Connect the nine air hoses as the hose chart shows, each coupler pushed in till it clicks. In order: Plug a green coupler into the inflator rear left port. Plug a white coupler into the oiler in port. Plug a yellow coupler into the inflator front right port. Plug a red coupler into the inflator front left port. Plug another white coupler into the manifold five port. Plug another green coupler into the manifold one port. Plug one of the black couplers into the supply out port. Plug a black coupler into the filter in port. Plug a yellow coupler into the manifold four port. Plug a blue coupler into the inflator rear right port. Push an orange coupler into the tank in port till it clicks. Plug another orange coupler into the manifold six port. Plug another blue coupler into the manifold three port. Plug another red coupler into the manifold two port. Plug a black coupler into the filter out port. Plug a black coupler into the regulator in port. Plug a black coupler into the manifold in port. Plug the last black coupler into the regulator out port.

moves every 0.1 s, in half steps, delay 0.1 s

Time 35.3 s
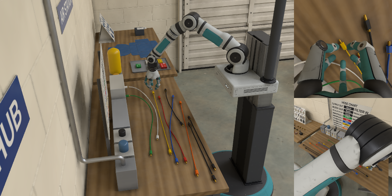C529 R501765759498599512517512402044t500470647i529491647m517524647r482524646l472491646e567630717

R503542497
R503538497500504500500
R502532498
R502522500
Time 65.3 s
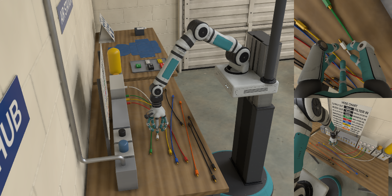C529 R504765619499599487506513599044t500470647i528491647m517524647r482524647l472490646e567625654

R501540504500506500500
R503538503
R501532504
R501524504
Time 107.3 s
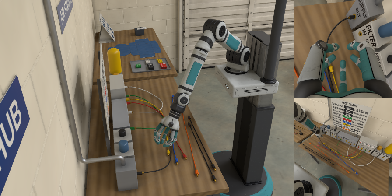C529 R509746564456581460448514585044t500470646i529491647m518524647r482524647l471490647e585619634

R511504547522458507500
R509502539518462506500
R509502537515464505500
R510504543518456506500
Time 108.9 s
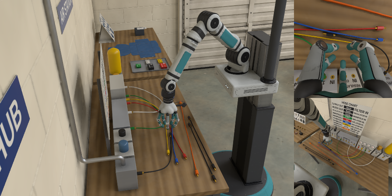C529 R520751611498600493438493422044t500470646i529491647m518524647r482524647l471490647e580612650

R511524540527442492500
R508530527521456493500
R506534517513470495500
R504532509508484498500
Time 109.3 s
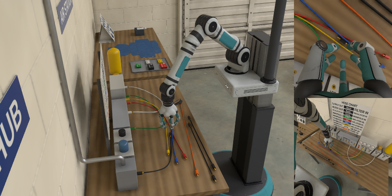C529 R521756618503600509470509405044t500470646i529491647m518524647r482524647l471490647e577617648

R501522506504494499500
R502512502
hold
hold
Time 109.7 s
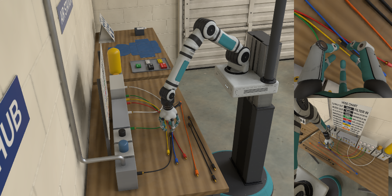C529 R522762620503599513478513403044t500470646i529491647m518524647r482524647l471490647e575620646

hold
R507506523504492501500
R512514542508486500500
R513518548508484500500
R511518549508484500500
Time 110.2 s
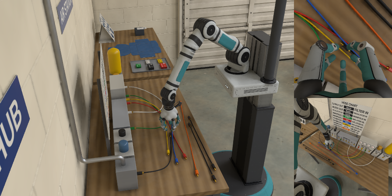C529 R523763624503599516483516403044t500470646i529491647m518524647r482524647l471490647e574620646

R511518549510484500500
R513518548510482500500
R513518548510482500500
R513518546510484498500
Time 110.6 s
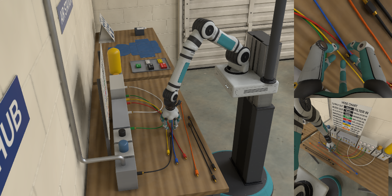C529 R525768634500597523495523403044t500470646i529491647m518524647r482524647l471490647e573621647

R507524529
R505528511
R505520503502500502500
R509510502
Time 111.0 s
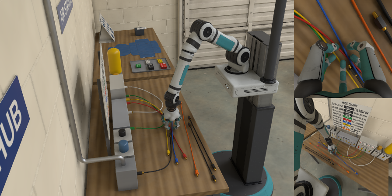C529 R526773640500596527502527404044t500470646i529491647m518524647r482524647l471490647e571624648

R519502504
R530498505
R538498506
R539496508
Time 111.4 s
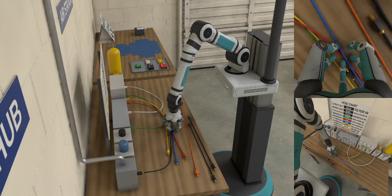C529 R530775641499596528502528404044t500470646i529491647m518524647r482524647l471490647e571624647

R526488504
R509478502
R503470497
R502466489
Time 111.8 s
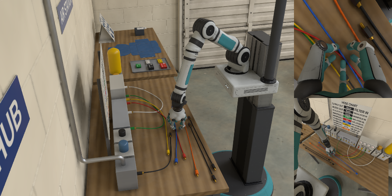C529 R535772641499596528502528404044t500470646i529491647m518524647r482524647l471490647e574620647

R490470474496498499500
R481478461491498498500
R476484456490498500500
R476484456490498500500
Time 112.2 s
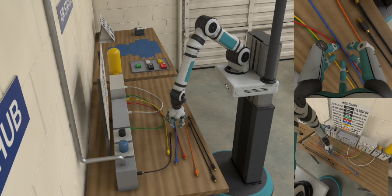C529 R533767636499597525503525403044t500470646i529491647m518524647r482524647l471490647e577617647

R476484456489498498500
R476484456487498499500
R476484456488498501500
R478484460490498500500
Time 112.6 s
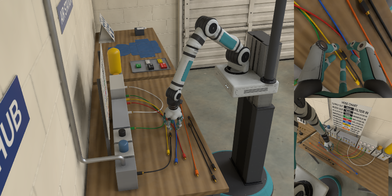C529 R528764627500598519504519402044t500470646i529491647m518524647r482524647l471490647e577618646

R486490476
R496496493
hold
hold
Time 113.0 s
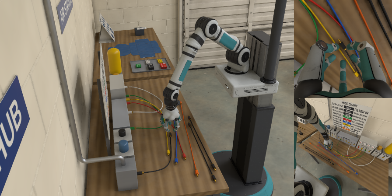C529 R524762620500599513505513401044t500470646i529491647m518524647r482524647l471490647e577619645

hold
hold
hold
R500498502
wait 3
R500518502500502500500
R498536500500506500500
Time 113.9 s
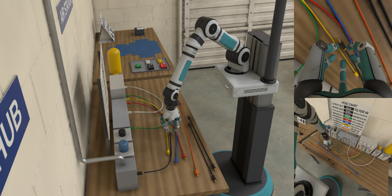C529 R524762620500599513505513401044t500470646i529491647m518524647r482524647l471490647e577619645

R496544499500510500500
R496540499498510500500
R498536500
R500532502
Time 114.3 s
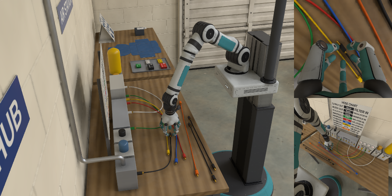C529 R523771619501599513499513401044t500470646i529491647m518524647r482524647l471490647e572625643

R503524503500500502500
R502514502t500501500i498501500m498498500r501498500l502501500
Rt500499500i495502500m496495500r499501501l505502500
Ri495502500
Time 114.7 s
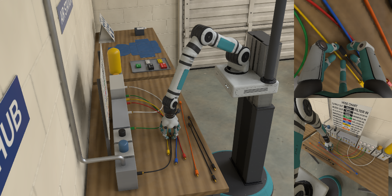C529 R523775619499599513499513401044t500469646i528491647m518524647r483523646l472491647e571628642

R503508505i495502500m497496500l505502500
Rt500504499i496501498m498497498r502498499l503501498
Rt500507498i493502496m496494496r504494498l506502496
hold
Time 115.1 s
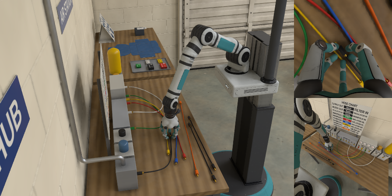C529 R523775619499599513499513401040t500469646i523493647m514519647r483523645l477493646e571628641

hold
Rl501500500
hold
R504504499502500500500
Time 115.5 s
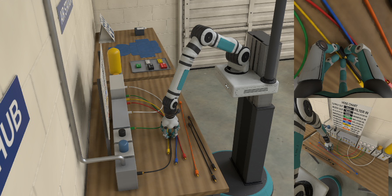C529 R523776619500599513499513401031t500471645i517494643m511515644r487518644l482494643e570629641

R503500495520500499500
R503494493541500499500
R502492491551500499500r501499500l501501500
R503490493551500500500t500502499i498501499m498498499r502498499l503501499
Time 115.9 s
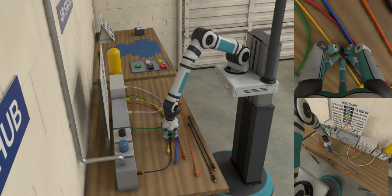C529 R523775619500596528499528404027t500475644i517494643m511514643r487517643l482494644e571633636

R503492495545500500500t500503499i497501499m498497499r503497499l504501499
R503494497535500500500t500498502i504499503m502503503r498503503l496499503
R502496500519500502500t500501503i503499504m501502504r499502504l498499504
Rt500504502i502499503r499501503l499500503
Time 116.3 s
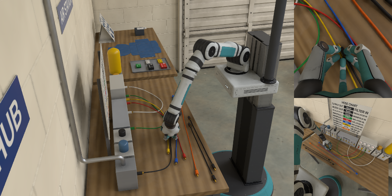C529 R523774618501582557499557418023t500477644i516495643m510513643r488516643l484495643e572645627

Rt500503501i498500501r501498501l502501501
Rt500505500r502497500
Rt500502499i497501499m497496498r502497499l504501498
Rt500506497i493503496m494492495r505494496l509503495
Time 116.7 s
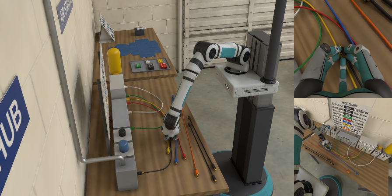C529 R523774618500581559499559419023t500479647i517494646m511515647r488516646l482494647e572646626

Rt500502500i498501500m499499500r501499500l502500500
Rt500502501i498501501m501502501r499502501l501500501
R500494502t500501502l500500503
R500490502t500504501i497501501l502501501
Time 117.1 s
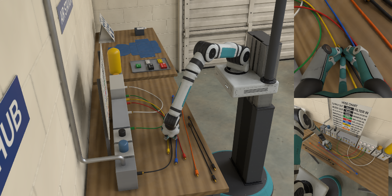C529 R523774618500581559499559419017t500483646i514495645m509512646r490514646l486495645e572646626

R502488502t500505500l503501500
R502488502t500503498i496501498m498497498r503497498l504501497
R502486502t500512492i484505489m489485490r511485490l517505489
R502488502t500502500i499500500m499498500r501498500l501500500
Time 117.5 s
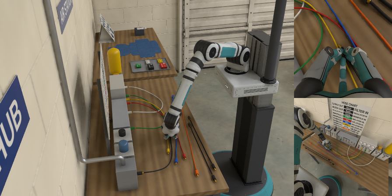C529 R523772618500581559499559419016t500487646i512496646m509513646r489515646l489497646e573644626

R500492502t500500502m500500503r500500503l498499503
R500494502m501500503r499500503
Rm499498501r502497501
Rt500505497i495501497m498496497r503496497l505501497
